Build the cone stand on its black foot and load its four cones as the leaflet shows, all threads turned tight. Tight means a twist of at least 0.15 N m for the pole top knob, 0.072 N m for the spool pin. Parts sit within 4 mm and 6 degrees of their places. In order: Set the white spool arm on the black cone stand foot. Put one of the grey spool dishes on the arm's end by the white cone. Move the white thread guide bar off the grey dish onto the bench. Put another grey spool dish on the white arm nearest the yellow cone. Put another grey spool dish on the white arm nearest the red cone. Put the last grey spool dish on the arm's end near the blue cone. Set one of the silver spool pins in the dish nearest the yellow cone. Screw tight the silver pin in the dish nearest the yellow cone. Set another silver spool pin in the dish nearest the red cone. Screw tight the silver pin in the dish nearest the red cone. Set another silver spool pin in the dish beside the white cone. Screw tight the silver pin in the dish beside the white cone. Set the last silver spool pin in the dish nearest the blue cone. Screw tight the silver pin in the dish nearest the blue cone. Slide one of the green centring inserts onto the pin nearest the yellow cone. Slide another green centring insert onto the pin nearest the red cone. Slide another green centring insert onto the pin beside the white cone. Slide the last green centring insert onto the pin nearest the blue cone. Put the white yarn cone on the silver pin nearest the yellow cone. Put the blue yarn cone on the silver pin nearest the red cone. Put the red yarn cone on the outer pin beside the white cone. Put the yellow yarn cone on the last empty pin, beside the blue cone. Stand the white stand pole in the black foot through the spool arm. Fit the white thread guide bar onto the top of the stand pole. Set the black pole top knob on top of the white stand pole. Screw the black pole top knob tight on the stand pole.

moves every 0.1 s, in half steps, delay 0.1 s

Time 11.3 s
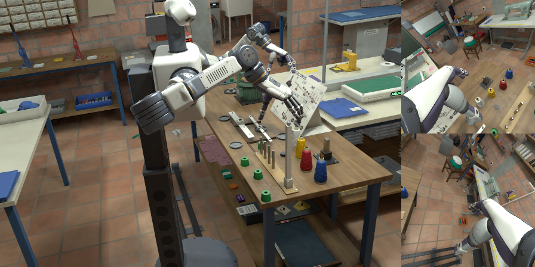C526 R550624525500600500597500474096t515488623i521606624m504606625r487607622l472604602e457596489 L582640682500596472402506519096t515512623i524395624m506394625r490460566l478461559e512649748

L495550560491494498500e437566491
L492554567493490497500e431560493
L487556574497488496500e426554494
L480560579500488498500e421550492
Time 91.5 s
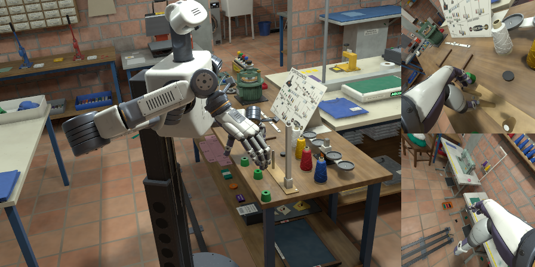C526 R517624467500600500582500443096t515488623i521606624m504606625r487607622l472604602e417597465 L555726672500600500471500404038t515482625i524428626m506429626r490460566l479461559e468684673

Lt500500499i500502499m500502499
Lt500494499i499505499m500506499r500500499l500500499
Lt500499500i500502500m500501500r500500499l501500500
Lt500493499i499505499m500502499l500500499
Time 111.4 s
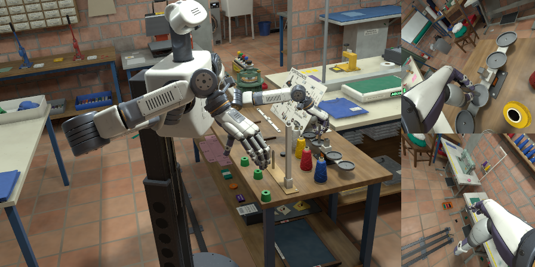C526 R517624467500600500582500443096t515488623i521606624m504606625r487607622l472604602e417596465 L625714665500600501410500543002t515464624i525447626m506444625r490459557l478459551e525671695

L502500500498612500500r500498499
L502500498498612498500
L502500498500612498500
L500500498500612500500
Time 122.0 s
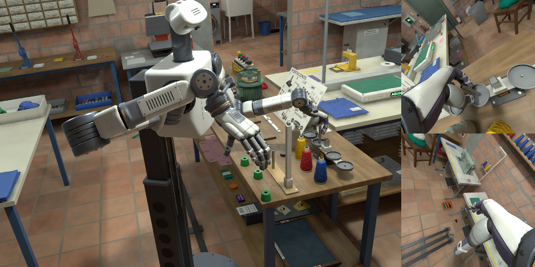C526 R517624467500600500582500443096t515488623i521606624m504606625r487607622l472604602e417596465 L626714665501600499412500452015t515469624i524438625m506437625r490459566l479460559e526685672

L500502498502386502500
L500502498501386504500e575488399
L499502496501386504500
L500500498501386504500
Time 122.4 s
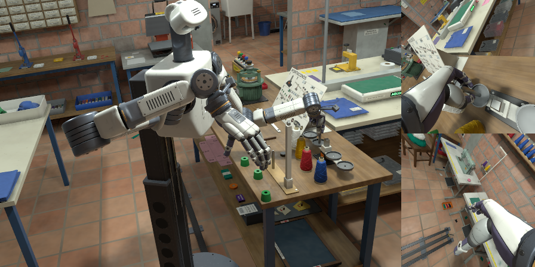C526 R517624467500600500582500443096t515488623i521606624m504606625r487607622l472604602e417596465 L626714665502600499470500405015t515469624i524438625m506437625r490459566l478460559e539684653

L499500496501386504500
L499500496498394502500
L499498494500430502500
L499498496500468502500
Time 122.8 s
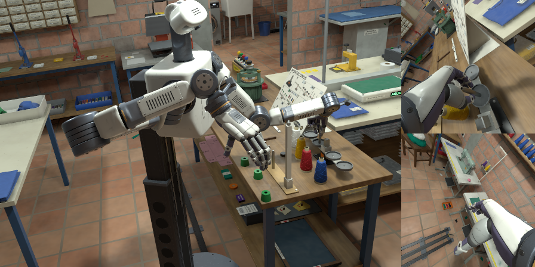C526 R517624466500600500582500443096t515488623i521606624m504606625r487607622l472604602e417596465 L626714665502600499541499409016t515469624i524438625m506437625r490459566l478460559e553675640

hold
hold
hold
L502502500500504500500t500495500i500505500m500505500
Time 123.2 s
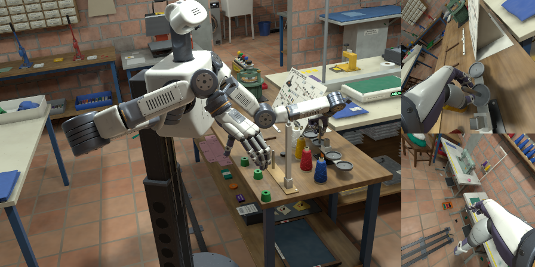C526 R517624467500600500582500443096t515488623i521606624m504606625r487607622l472604602e417596465 L625714665501600500547500412016t515469624i524438625m506437625r490459566l478460559e554674640

L502502500500508500500
L502502500500510500500t500495500i500505500m500505500
L502500500500510500500t501500500i500505500m500505500
L502500500500508500500t500501500i500501500m500505500
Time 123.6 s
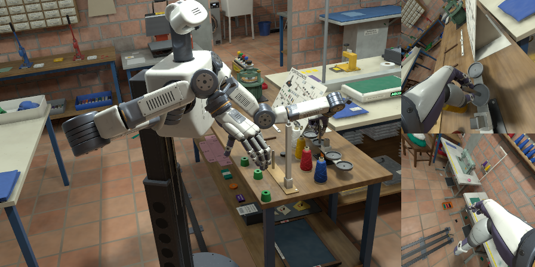C526 R517624466500600500582500443096t515488623i521606624m504606625r487607622l472604602e417596465 L626714665501600500543500410008t515465625i524442626m506443625r490459566l478460559e553675640

L502502500500510500500m500505500
L502502500500516500500t500495499i499503499m500501499
L500502500500528500500t501489497i499507498m499503498r500500498l501500499
L500500500500558500500t501485496i498508498m499505497r500500497l501500497e456534537
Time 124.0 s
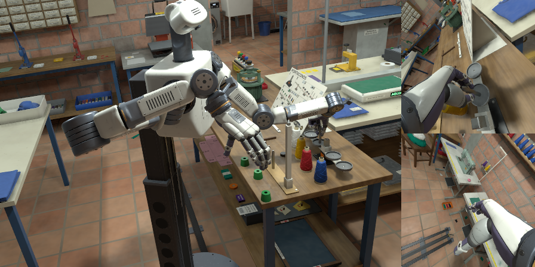C526 R517624467500600500582500443096t515488623i521606624m504606625r487607622l472604602e417596465 L626714665501600500535500406006t515466625i524443626m507446625r490459566l478460559e551677642

L500500500500590500500t501487496i498508497
L500500500500608500500i498509497r500500497
L500500500500610500500t501487495i498510496m500505497r500500497l501499498
L500500500500610500500t501485495i498511496m500506497l501499498e426524591
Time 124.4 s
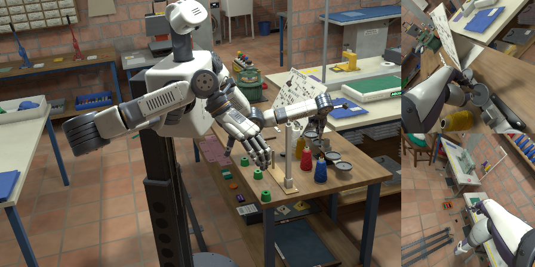C526 R517624467500600500582500443096t515488623i521606624m504606625r487607622l472604602e417596465 L626714665500600500477500403003t515464624i524443626m506447625r490460562l479460556e537685654

L500500500500610500500t502483494m500507497r500500497l500499498
L500500498500612498500t501486495m500505497l500500498
L500500498500610498500t501485494m500506497r500499497l500500498
L500500498500610500500t501489496i498509497m500504498l500499498e464462611
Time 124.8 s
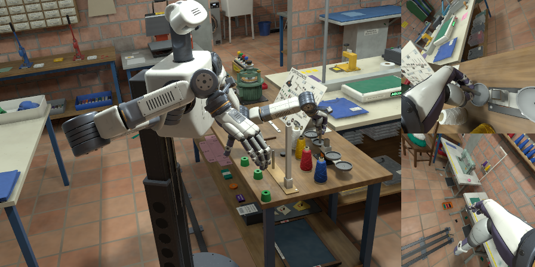C526 R517624467500600500582500443096t515488623i521606624m504606625r487607622l472604602e417596465 L626715665500600500417500444002t515463624i524444626m506447625r490460559l479459554e525685673

L499500496500612500500r500499498l500499498
L499500496500610500500t501487496i497510497r500499498
L499500496498610500500t501485495i497510496m499505498
L501498496498610500500t502483494i497510496m499506497r500499499e531438559
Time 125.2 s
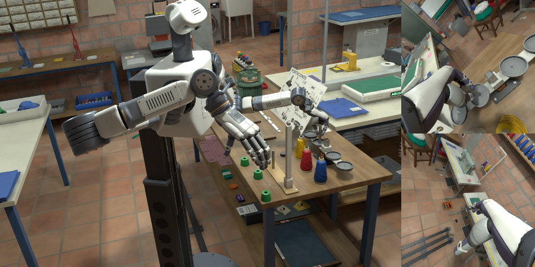C526 R517624467500600500582500443096t515488623i521606624m504606625r487607622l472604602e417596465 L626715665500600501401500515003t515464624i524444626m506447625r490458557l478458551e524673693

L502498498498612500500t502482494m500505498r500499499
L502498498498610500500
L502498498498612500500i498510496
L500500498500612498500
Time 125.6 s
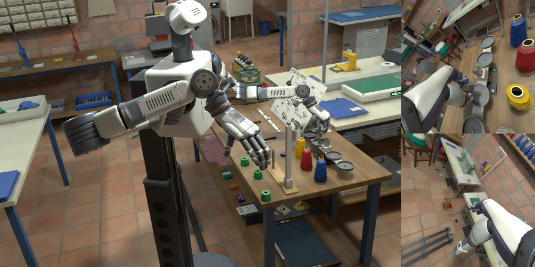C526 R517624467500600500582500443096t515488623i521606624m504606625r487607622l472604602e417596465 L626715665500600501438499578003t515464624i524444626m506448625r490457556l478458551e535664697

L500500498500612498500
L500500498500612500500
L500498498500606500500
L500498498500572500500
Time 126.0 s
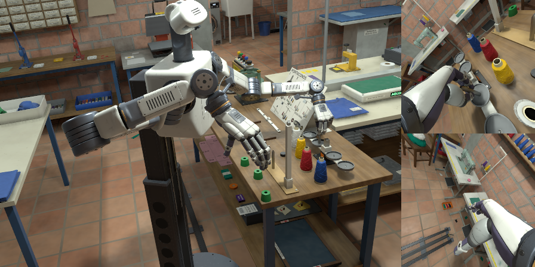C526 R517624467500600500582500443096t515488623i521606624m504606625r487607622l472604602e417596465 L626715665501600500507500600002t515464624i524444626m506448625r490457556l478458551e554657686

hold
hold
Lt500488496i498509496m500502498
L500498500
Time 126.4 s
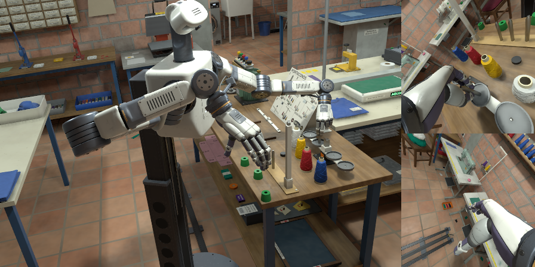C526 R517624466500600500582500443096t515488623i521606624m504606625r487607622l472604602e417596465 L626714665501600500529500596002t515464624i524444626m506447625r490457556l478458551e558655683

hold
Lt500491497i498507497m500502499
L500500500500498500500t500497499i499502499m500501500
L500500500500492500500t500501500i500499500m500499500
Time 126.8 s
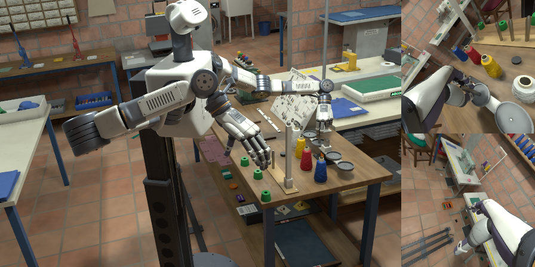C526 R517624467500600500582500443096t515488623i521606624m504606625r487607622l472604602e417596465 L626714665501600500529500596003t515464624i524444625m507446625r490457556l478458551e558655683

L500500500500484500500t500503500i500497500m500497500
L500500500500470500500t500505500i500495500m500495500
L500500500500440500500t500505500i500494500m500492500r500500503l500501501
L498500500500410500500i499496500r500501504l501502505
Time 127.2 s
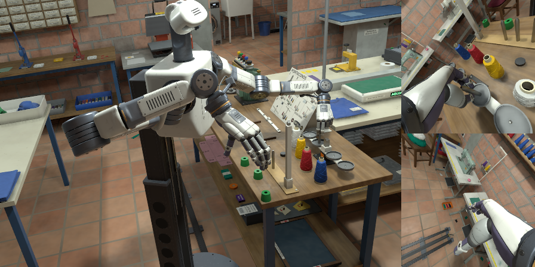C526 R517624467500600500582500443096t515488623i521606624m504606625r487607622l472604602e417596465 L626714665500600500519500598009t515467624i524441625m507444625r490457556l478458551e555656685

L498500500500394500500t501500500i499499500r500502507l500501504
L498500502498388498500t500499500r500501504l500501503
L500500500498388498500r500500504l500500502e409530537
L500500498498390498500r500500502
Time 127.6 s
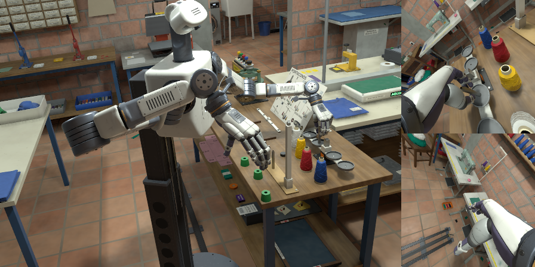C526 R517624467500600500582500443096t515488623i521606624m504606625r487607622l472604602e417596465 L626714665500600501456499590017t515469624i524437626m507437625r490459562l478460555e538663696

L499500496500392500500r500500502l500500502
L500500498500392500500r500500502e454544480
L502500500500390500500r500500502l500500502
L502502500500388498500
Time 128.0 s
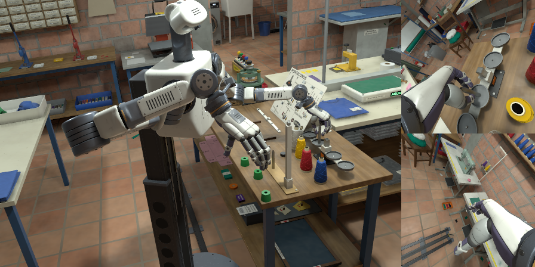C526 R517624467500600500582500443096t515488623i521606624m504606625r487607622l472604602e417596465 L626714665500600500404500528016t515469624i524437626m507437625r490459565l478460558e524672695

L502502500500386500500r500501501l501500501
L500502500500384500500
L500500500500386502500l501501501
L500502498500386502500
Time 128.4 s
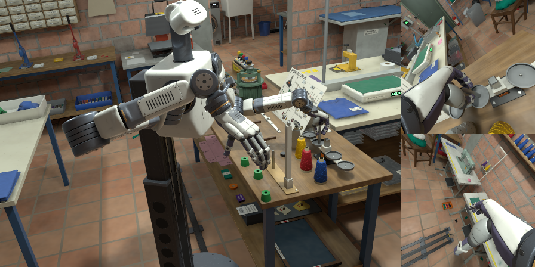C526 R517624467500600500582500443096t515488623i521606624m504606625r487607622l472604602e417596465 L626714665501600499411501455016t515469625i524437626m507437625r490460566l479460559e526683676

L502500498500386502500
L501502496500386502500
L501500496501386504500
L499502496501388504500
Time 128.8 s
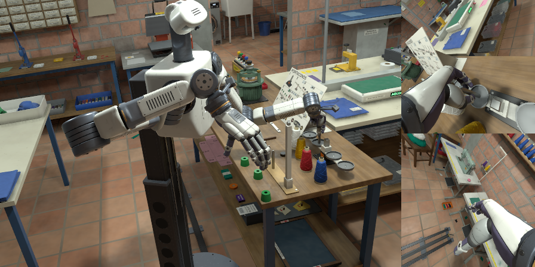C526 R517624467500600500582500443096t515488623i521606624m504606625r487607622l472604602e417596465 L626714665502600499467500406017t515469625i524437626m507437625r490460566l479461560e539684655

L500500498499386504500e590448424
L499502496498390502500
L499498496500422502500
L499500496500464502500
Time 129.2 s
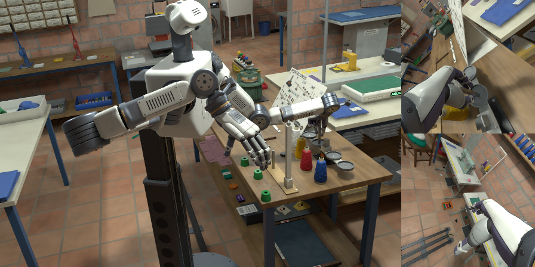C526 R517624467500600500582500443096t515488623i521606624m504606625r487607622l472604602e417596465 L626715665501600499540499408016t515469625i524437626m507437625r490460566l479461560e554674643

hold
hold
L500500498500500500500
L500500498
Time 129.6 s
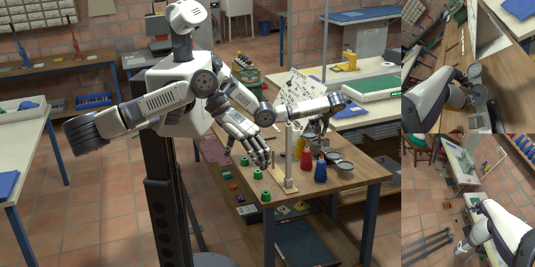C526 R517624467500600500582500443096t515488623i521606624m504606625r487607622l472604602e417596465 L626714665501600500547499412016t515469625i524437626m507437625r490460566l479461560e555673642

hold
Lt500494500i500505500m500504501
L498500500500504500500
L498500500500508500500i500506500m500505500
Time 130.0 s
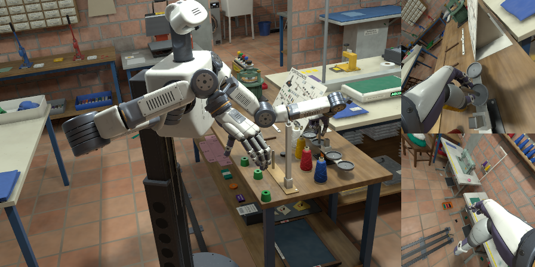C526 R517624467500600500582500443096t515488623i521606624m504606625r487607622l472604602e417596465 L626714665501600500547500412012t515467625i524439626m507439625r490460566l479461560e555674642

L498500500500510500500t500495500i500506500m500506500
L498500500500510500500t500500499i500506500m500506500
L498500500500508500500t501496499i500502499m500502499
L498502498500512500500t501489496i499504498m499504497r500500498l500499498
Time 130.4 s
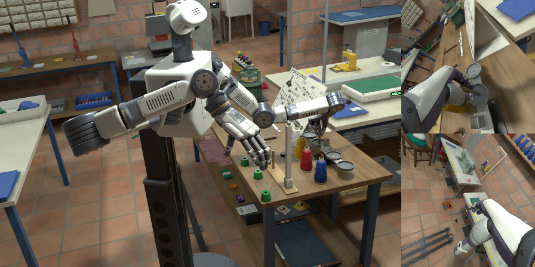C526 R517624467500600500582500443096t515488623i521606624m504606625r487607622l472604602e417596465 L626714665501600500542499409006t515465625i524444626m507443627r490460566l479461560e553675643

L500502498500518500500t501482494i498505497m499505496r500500497l500500497
L500500500500536500500t501481493i498507497m499507496l501500497
L500500502500568500500i498508497m500508496r500500497l501500497
L500500502500596500500r500500497
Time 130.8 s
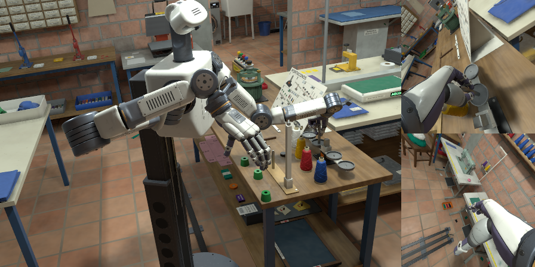C526 R517624466500600500582500443096t515488623i521606624m504606625r487607622l472604602e417596465 L626715664501600500524499403003t516462624i524444625m506443625r490460564l479461557e547679646

L498500500502608500500l500500498e422540582
L498500500502610500500r500500497l500500498
L500500500500612500500
L500500500500612500500r500500497l500499498
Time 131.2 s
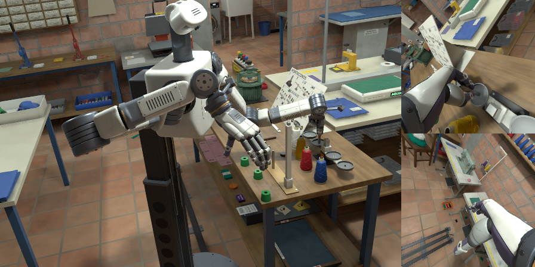C526 R517624467500600500582500443096t515488623i521606624m504606625r487607622l472604602e417596465 L625715664500600500455500411003t516462624i524444625m507443625r491460560l479461554e533685663

L500498500500612498500e441484609
L500500500498612498500
L500500500498612500500t500484494r499499499l500499499
L500498500498610500500
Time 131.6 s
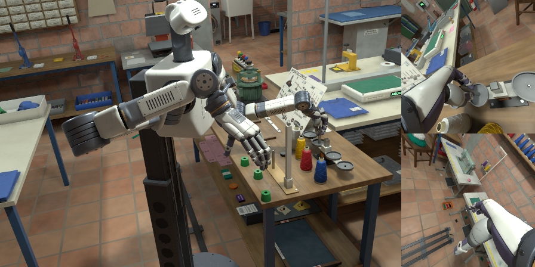C526 R517624467500600500582500443096t515488623i521606624m504606625r487607622l472604602e417596465 L625715664500600500406500466003t516462624i524444625m507443625r491460558l479460553e524680683

L500500500500610500500
L502500500498608498500r500499499l500499499
L502498500498608498500
L502498500498606500500e547454522
